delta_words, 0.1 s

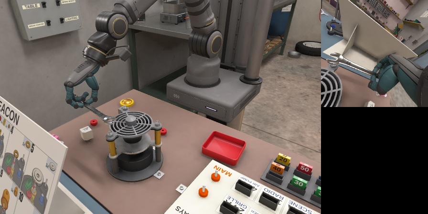R -195 303 499, 3 98 -19, -81 -8 -58, 0, tips 12 28 90, 16 46 91, 5 27 69. Base. Camera 470, -1 52 85, 100 2 0

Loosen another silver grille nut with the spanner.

R left 35 down 9 near 16 tipnear 1 ccw 10 open 1t506521488i504482485m500500500 B500500500
